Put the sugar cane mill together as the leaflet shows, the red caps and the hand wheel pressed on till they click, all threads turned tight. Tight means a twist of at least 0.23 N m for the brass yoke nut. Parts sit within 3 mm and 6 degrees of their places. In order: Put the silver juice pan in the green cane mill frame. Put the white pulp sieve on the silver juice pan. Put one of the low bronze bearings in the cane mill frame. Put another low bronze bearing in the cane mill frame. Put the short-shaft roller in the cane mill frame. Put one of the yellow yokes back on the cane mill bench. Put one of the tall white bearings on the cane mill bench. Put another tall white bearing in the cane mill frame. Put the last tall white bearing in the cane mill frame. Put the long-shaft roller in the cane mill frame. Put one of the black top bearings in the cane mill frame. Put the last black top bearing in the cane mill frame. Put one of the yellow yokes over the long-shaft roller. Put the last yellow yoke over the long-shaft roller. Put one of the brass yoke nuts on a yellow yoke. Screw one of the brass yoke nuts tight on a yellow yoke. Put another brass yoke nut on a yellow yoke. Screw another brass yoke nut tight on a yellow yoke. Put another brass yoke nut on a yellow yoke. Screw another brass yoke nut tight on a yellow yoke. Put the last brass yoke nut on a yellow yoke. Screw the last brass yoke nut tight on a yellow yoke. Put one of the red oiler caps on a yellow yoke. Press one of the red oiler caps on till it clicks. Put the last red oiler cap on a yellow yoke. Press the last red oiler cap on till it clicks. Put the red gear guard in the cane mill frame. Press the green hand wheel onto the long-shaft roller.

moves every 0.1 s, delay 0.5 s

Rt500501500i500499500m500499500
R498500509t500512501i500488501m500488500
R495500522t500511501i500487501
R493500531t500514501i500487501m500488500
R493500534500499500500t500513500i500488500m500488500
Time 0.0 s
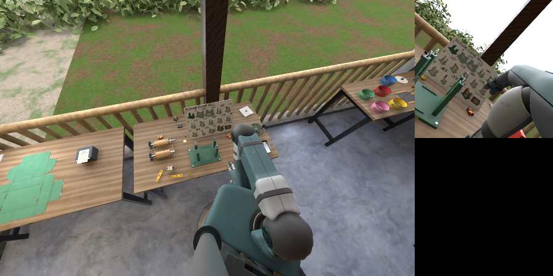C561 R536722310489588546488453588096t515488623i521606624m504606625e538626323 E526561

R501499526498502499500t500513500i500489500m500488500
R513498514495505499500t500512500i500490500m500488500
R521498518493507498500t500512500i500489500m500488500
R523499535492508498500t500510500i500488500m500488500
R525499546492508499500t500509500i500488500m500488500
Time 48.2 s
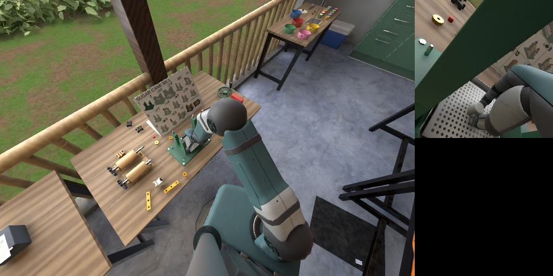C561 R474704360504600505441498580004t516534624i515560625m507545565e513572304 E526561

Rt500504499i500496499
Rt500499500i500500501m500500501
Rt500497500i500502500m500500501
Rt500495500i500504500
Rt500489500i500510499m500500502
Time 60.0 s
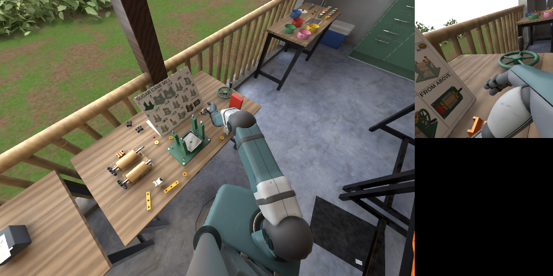C561 R495702425432558544554500584096t515488623i522606624m504606625e531606323 E526561

R518490468507501501500t500513500i500491499m500487500
R515492473505501501500t500512500i500489500m500488500
R509495481503501501500t500506500i500487500m500488500
R504498490502500500500t500503500i500494500m500495500
R501499497501500500500t500502500i500495500m500495500
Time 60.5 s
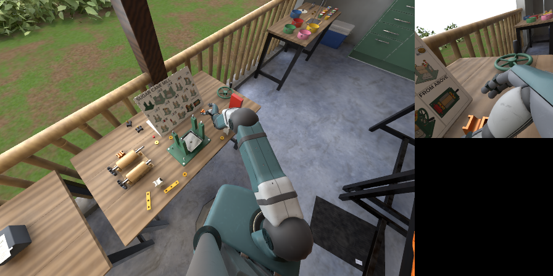C561 R499700419432555547555497583074t515504624i521593626m504595625e532602322 E526561

Ri500497500m500497500
Rm500498500
Rt500503500i500496500m500498500
Ri500498500m500499500
Rt500504500i500497500m500498500
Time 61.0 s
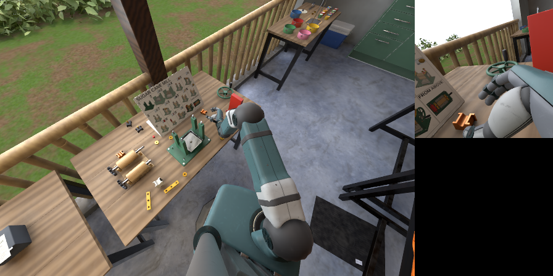C561 R505696409432551552556491582048t515515625i521579625m504579625e534595322 E526561

R499500500t500499500i500501500m499500500
Rm500501500
Rt500498500m500501500
hold
hold
R497503506
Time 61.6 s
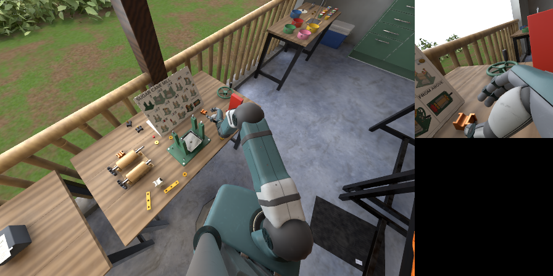C561 R505697409432551552556491582040t515520625i521574625m504575625e534595322 E526561

R491508514500499500500
R485513524499498499500
R480517532499498499500
R480519531500498499500
R484519524500498499500
R491518515
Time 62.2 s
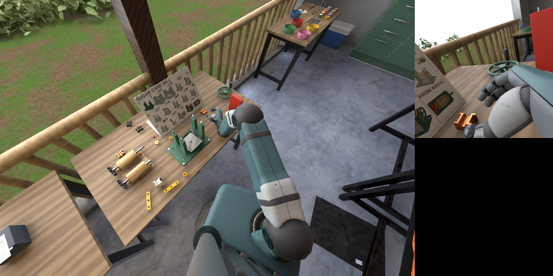C561 R503697411431551552556491582043t515518625i521575625m504576625e533596322 E526561

R497518507
R500514502
hold
hold
hold
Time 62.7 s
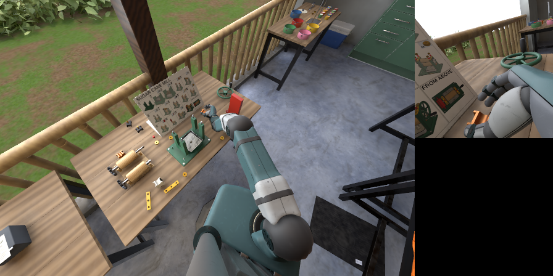C561 R493707425430553549553491585043t515518625i521575625m504576625e530613323 E526561

Rt500502500i500499500m500499500
Rt500506500i500495500m500495500
hold
Rt500505500i500495500m500495500
Rt500505500i500495500m500495500
Rt500504500i500495500m500495500
Rt500499500i500495500m500495500
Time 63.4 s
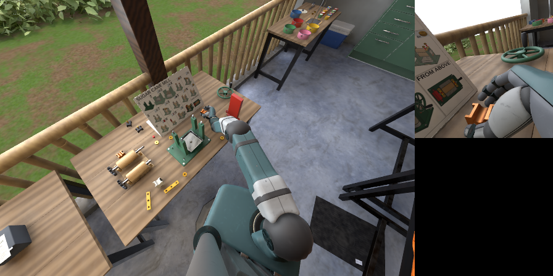C561 R493711426430553549553491585043t515518625i521575625m504576625e530620322 E526561

Rt500499500i500499500m500495500
Rm500495500
Ri500501500m500495500
Rt500506499i500496499m500499499
Rt501514497i499491498m500498498
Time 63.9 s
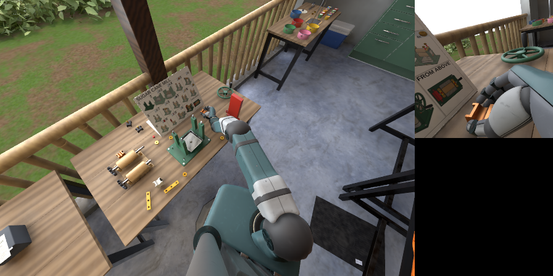C561 R493711426430553549553491585028t515525625i521568625m504568625e530620322 E526561

Rt502521494i499487496m500495497
R500493500t501517495i499490497m500495498
R500482501t501513497i500492498m500496499
R498470502i500491498
R496463504t501515496i500490497m500494498
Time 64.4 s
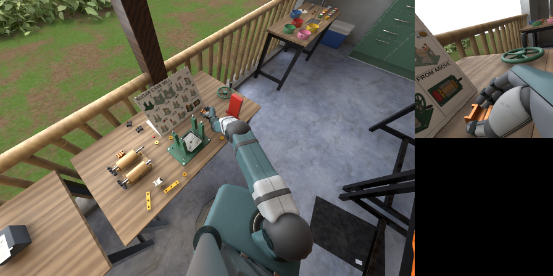C561 R493711426430553549553491585027t515523625i521567626m504564626e530620322 E526561

R494457507500499500500t502517496i499489497
R491453509t502518495i499488496
R489450510500499500500
R489449511500499500500
R489449512500499500500
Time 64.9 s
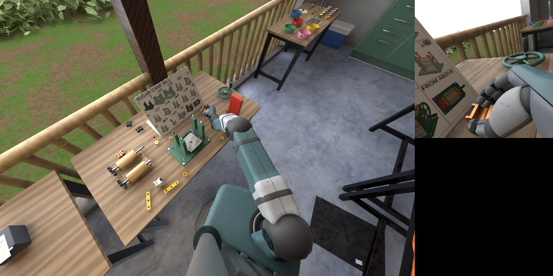C561 R493707426430553549553491585024t515526624i521565625m504565625e530613323 E526561

R489450511500499500500
R490451511500499500500
R490453510500499500500
R491461508500499500500
R494472506
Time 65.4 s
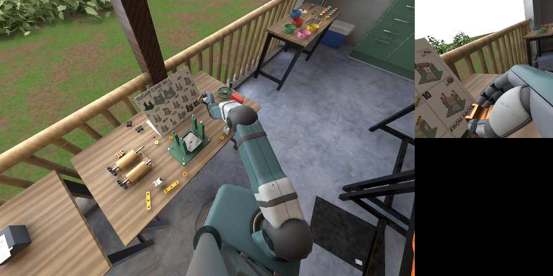C561 R488680431430552548551491585024t515526624i521565625m504565625e529595321 E526561

R497484503
R498492501
hold
hold
R501500500
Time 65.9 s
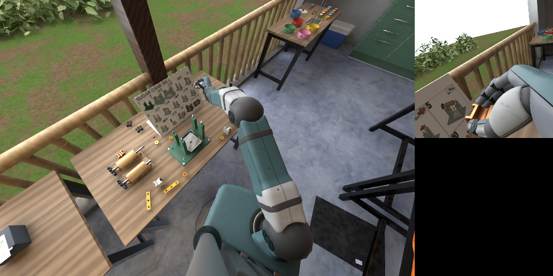C561 R483655437429553546550491586024t515526624i521565625m504565625e529583317 E526561

B497500499
B490500494
B479500487
B468501480
B459501475
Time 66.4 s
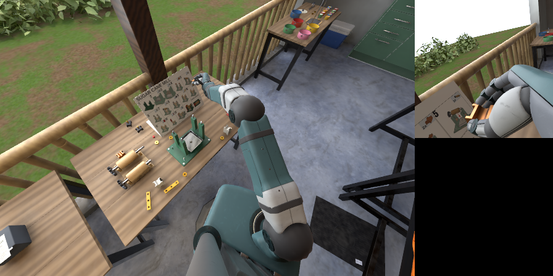C561 R482651438429553546550491586024t515526624i521565625m504565625e529582316 E526561

R501498499 B451501471
B444502467
R501499499 B438502462
B434502461
B433503461
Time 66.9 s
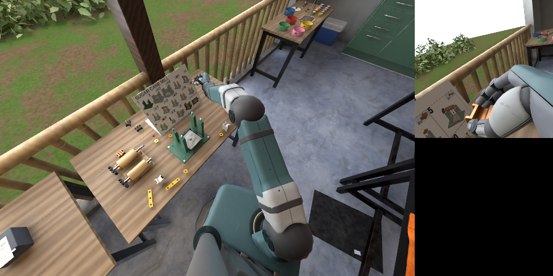C561 R482651437429553546550492586024t515526624i521565625m504565625e529582316 E526561

B433503460
B434503462
B436502464
B441502466
B447502469
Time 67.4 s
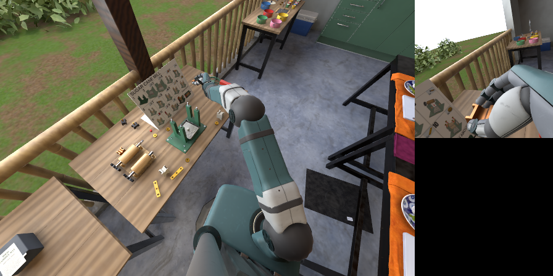C561 R482651438429553546550491586024t515526624i521565625m504565625e529582319 E526561

B455501473
B464501480
R499500500 B473501485
R499500501 B483501491
hold
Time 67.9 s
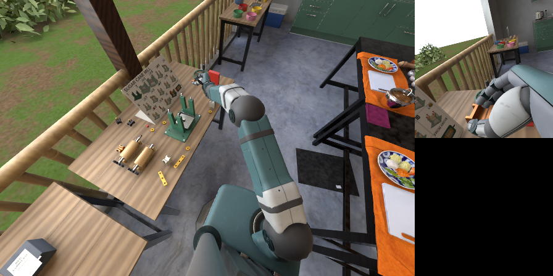C561 R482651438429553546550491586024t515526624i521565625m504565625e529582319 E526561

hold
hold
hold
hold
hold
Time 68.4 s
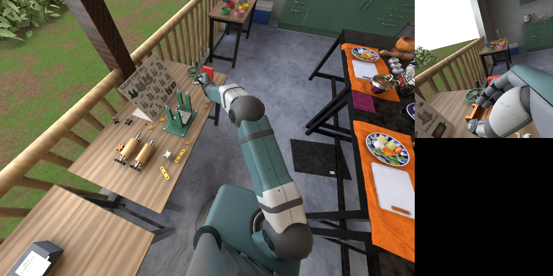C561 R482651438429552546550491586024t515526624i521565625m504565625e529582317 E526561

R499500500 B500500500
R492501497500499500500
R484503494500498500500
R475506490500496500500
R468508488500495500500
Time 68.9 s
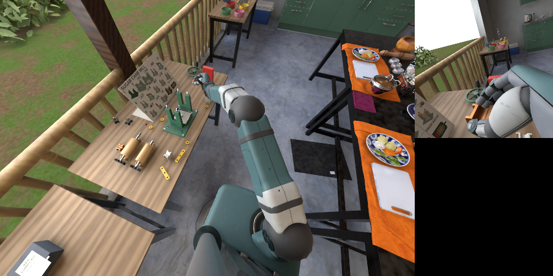C561 R482651438429553546550491586024t515526624i521565625m504565625e529582316 E526561

R466508487500495500500i500489497m501493497
R469508487500495501500
R476505489
R483503492500497500500
R491501496
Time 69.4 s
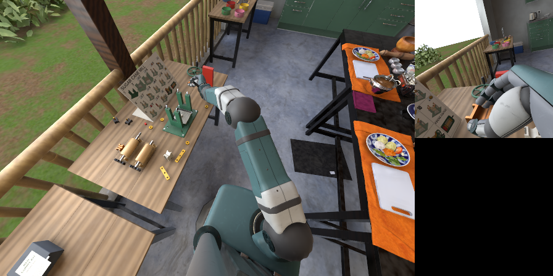C561 R473653435427553543546492589024t515526624i521565625m504565625e526583316 E526561

hold
hold
hold
hold
hold
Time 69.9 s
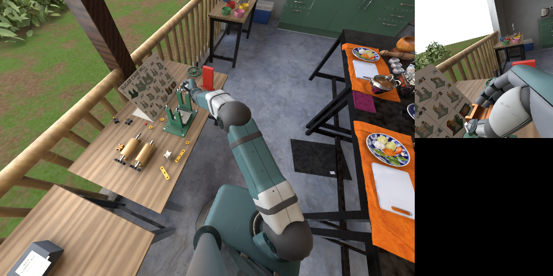C561 R460656429424552538540492591023t515526624i521565625m505565625e520586315 E526561

R501499499
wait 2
R501499500
hold
R501501500
R500508500
R499516500499500501500
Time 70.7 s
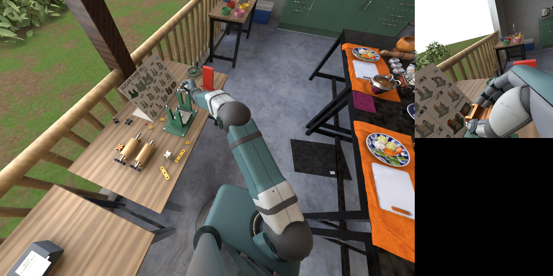C561 R460656429424553538540492591023t515526624i521565625m505565625e520586314 E526561

R499519500
R500517500499500500500
R501513500
R501509500
R501508500
R501508499
R501506499
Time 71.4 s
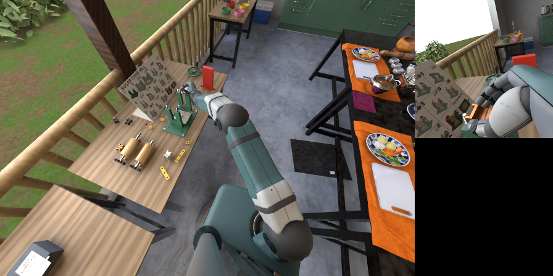C561 R460662429424552538540493591023t515526624i521565625m505565625e519590316 E526561

Rt502517495m500490496
hold
hold
R501496499
R501490500
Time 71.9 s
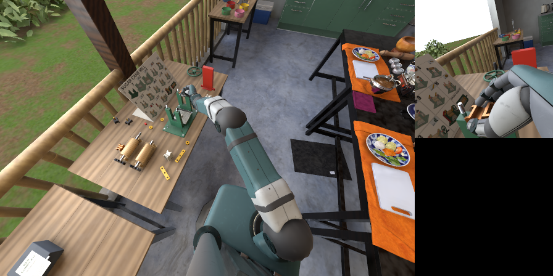C561 R460668429424553537540493591021t516528624i521561624m505565625e519594317 E526561

R501485500
R501484499t500517496
R500490499
hold
R500499500
hold
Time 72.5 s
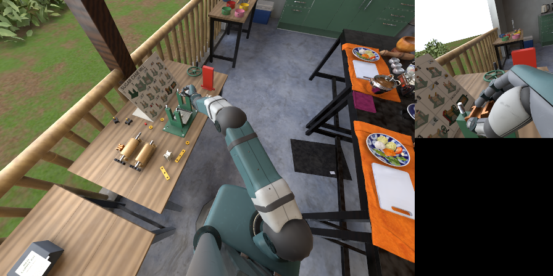C561 R460667429424553537540493591020t517528624i521561625m504565625e519593316 E526561

R501499500500500501500
R501500499502501502500t499517495
R501501499504501504500
R500501499505501505500
R500502499505501505500
R501503499505501505500
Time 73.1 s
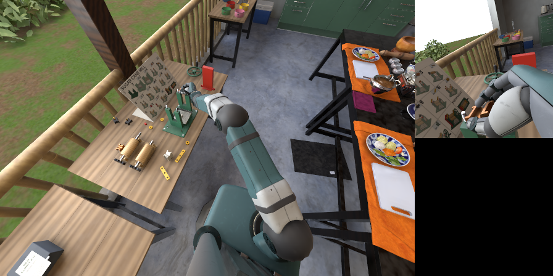C561 R460662429424553537540493591020t517528625i521561625m504565625e519590316 E526561

R501503499505501505500
R501502499505501505500
R501502499505501505500
R501503499505500505500
R501502499505500505500
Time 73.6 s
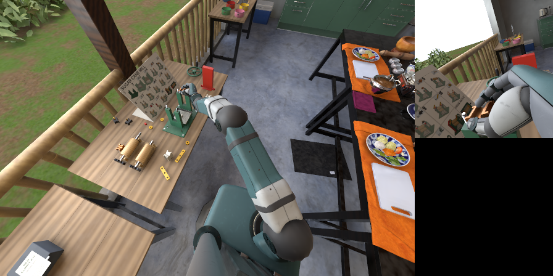C561 R460663429421545542542490590020t516528624i521561625m504565625e519592316 E526561

R501502499505500505500
R501502499505500505500
R501503499504500504500t499517495
R501503499504500504500
R500504499
